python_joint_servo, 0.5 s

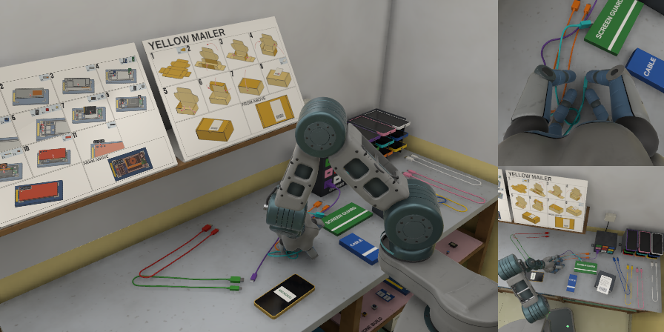R joints 25 -46 39 133 45 12 -134, 512 -205 26, 14 -69 -71, -79 35 -49, 31, tips 0 -26 157, 25 0 157, 0 24 155, -24 0 155. Torso joints 578. Base. Camera 37 814 854, 48 -74 -47, -85 -53 -1
arm.servo_j([0.440, -0.804, 0.684, 2.326, 0.783, 0.208, -2.332])
arm.gripper.move(0.031)
arm.move_thumb(0.000, -0.026, 0.157)
arm.move_index(0.025, 0.000, 0.157)
arm.move_middle(0.000, 0.024, 0.155)
arm.move_ring(-0.024, 0.000, 0.155)
torso.move(0.578)
base.move(0.000, 0.000, 0.000)

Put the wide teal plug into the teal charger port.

arm.servo_j([0.429, -0.807, 0.625, 2.347, 0.786, 0.246, -2.349])
arm.gripper.move(0.037)
arm.move_middle(0.000, 0.031, 0.160)
arm.move_ring(-0.031, 0.000, 0.160)
